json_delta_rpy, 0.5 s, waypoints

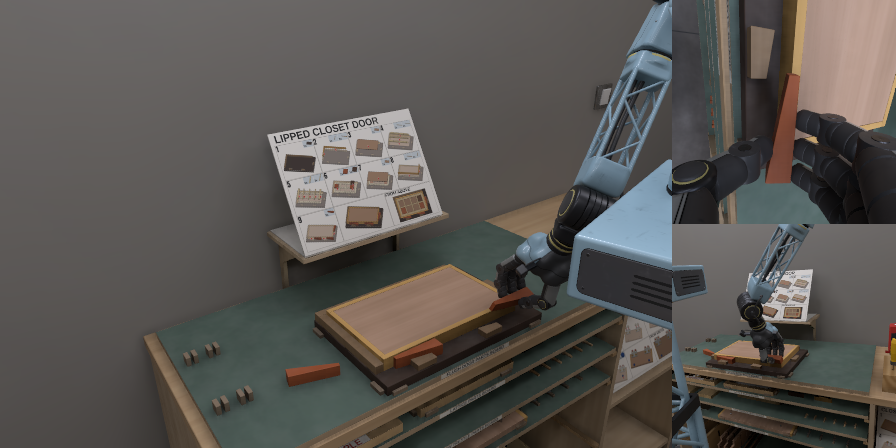R 434 -231 957, 47 -12 -87, 85 -21 49, 16, tips 0 -22 175, 30 18 178, 0 17 178, -30 17 178. Base. Camera -25 807 1610, 64 -65 -40, -72 -69 -5

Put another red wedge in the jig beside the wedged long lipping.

{"arm": {"position": {"x": -6.8, "y": -9.0, "z": -14.1}, "rotation": {"roll": -0.5, "pitch": -0.9, "yaw": 0.0}, "grip": 0.01, "thumb": {"thumb_x": 0.0, "thumb_y": 13.4, "thumb_z": -5.4}, "index": {"index_x": 0.0, "index_y": -6.8, "index_z": -2.1}, "middle": {"middle_x": 0.0, "middle_y": -7.0, "middle_z": -2.6}, "ring": {"ring_x": 0.0, "ring_y": -7.8, "ring_z": -2.8}}}
